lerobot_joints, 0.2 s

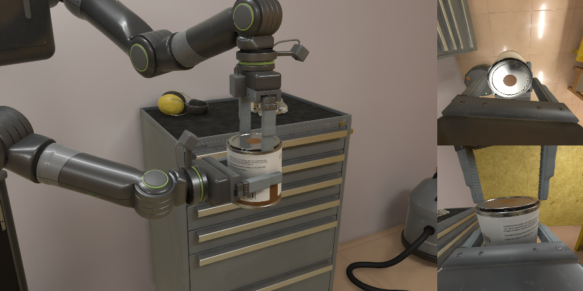R joints 36 -11 43 99 -42 -112, 683 102 101, 56 83 1, 83 -56 2, 99. L joints 61 -2 52 6 -109 60, 678 96 168, 2 0 -100, 69 -72 1, 98. Torso joints 915. Camera 932 -539 395, -43 83 -34, 89 46 -1
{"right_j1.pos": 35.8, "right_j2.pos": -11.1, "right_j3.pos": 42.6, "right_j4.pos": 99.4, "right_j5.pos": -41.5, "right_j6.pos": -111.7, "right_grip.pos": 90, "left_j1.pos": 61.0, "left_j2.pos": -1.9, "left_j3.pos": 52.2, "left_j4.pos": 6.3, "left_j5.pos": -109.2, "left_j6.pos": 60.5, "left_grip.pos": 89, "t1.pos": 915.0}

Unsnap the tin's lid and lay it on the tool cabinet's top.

{"right_j1.pos": 35.9, "right_j2.pos": -10.8, "right_j3.pos": 41.9, "right_j4.pos": 99.6, "right_j5.pos": -41.3, "right_j6.pos": -111.0, "right_grip.pos": 78, "left_j1.pos": 60.9, "left_j2.pos": -1.6, "left_j3.pos": 54.4, "left_j4.pos": 6.5, "left_j5.pos": -112.2, "left_j6.pos": 60.2, "left_grip.pos": 78, "t1.pos": 915.3}
